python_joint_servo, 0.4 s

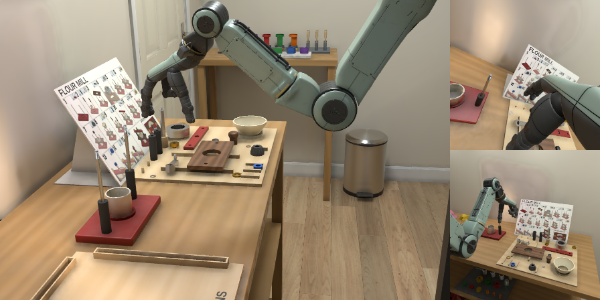R joints -43 23 109 -13 -97 17, 535 383 206, 0 1 -100, 94 34 0, 111, tips 20 -9 148, 31 121 150, 8 121 149, -13 48 79. Torso joints 741. Base. Camera -524 1048 582, 73 -58 -36, -63 -77 -3
arm.servo_j([-0.748, 0.400, 1.904, -0.234, -1.693, 0.302])
arm.gripper.move(0.111)
arm.move_thumb(0.020, -0.009, 0.148)
arm.move_index(0.031, 0.121, 0.150)
arm.move_middle(0.008, 0.121, 0.149)
arm.move_ring(-0.013, 0.048, 0.079)
torso.move(0.741)
base.move(0.000, 0.000, 0.000)

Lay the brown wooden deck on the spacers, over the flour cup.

arm.servo_j([-0.528, 0.267, 1.910, -0.005, -1.529, 0.005])
arm.move_thumb(0.020, -0.009, 0.149)
arm.move_middle(0.008, 0.122, 0.149)
